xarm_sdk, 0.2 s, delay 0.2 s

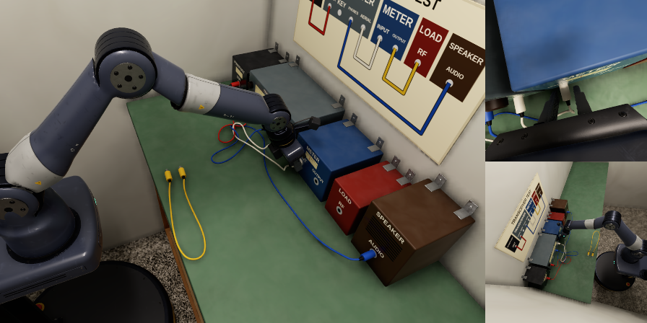R 720 -57 57, 42 1 -91, 1 -100 0, 31. Base. Camera 293 -584 730, 31 62 -72, 91 -41 4
arm.set_servo_cartesian([720.0, -56.6, 57.4, -179.7, -25.0, 0.2])
arm.set_gripper_position(237)
base.move(0.0, 0.0, 0.0)

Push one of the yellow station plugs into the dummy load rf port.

arm.set_servo_cartesian([708.5, -55.7, 67.4, -179.7, -24.9, 0.5])
arm.set_gripper_position(236)
